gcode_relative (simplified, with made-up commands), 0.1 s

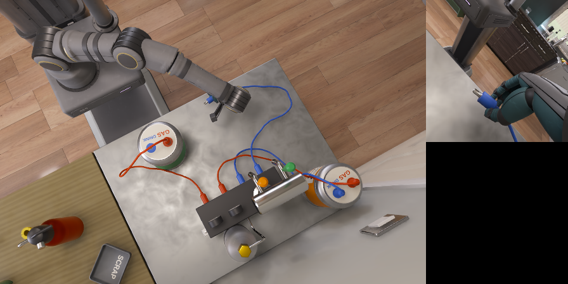R 337 374 59, 6 -2 -100, -99 -10 -6, 12, tips 12 25 104, 18 52 105, 4 48 105. Base. Camera 643 215 1146, -15 8 -99, 46 89 0

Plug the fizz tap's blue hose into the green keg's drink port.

G91 G1 X5.6 Y-9.2 Z20.1 A3.3 B0.5 C-1.0 S0.0
